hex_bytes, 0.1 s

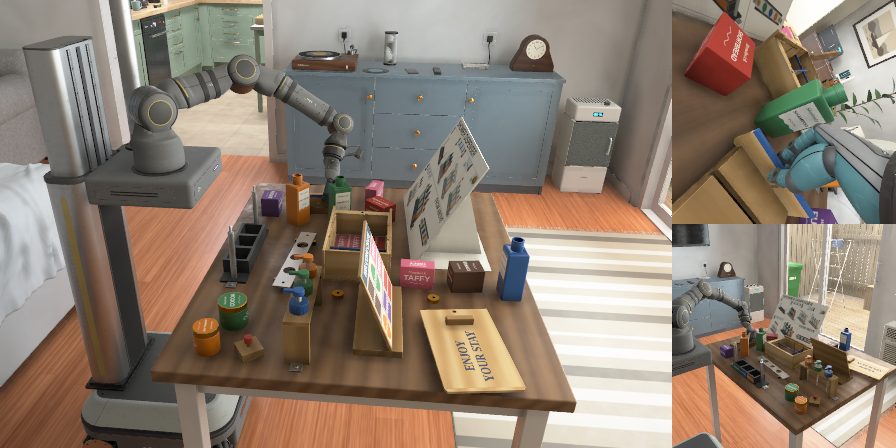R -20 645 1472, -26 97 1, -2 0 -100, 0, tips 13 32 104, 19 45 106, 4 45 105. Base. Camera 692, 1 44 90, 100 -1 0

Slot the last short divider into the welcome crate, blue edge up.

800800800800800800FFF800800800800800800800800800800800800
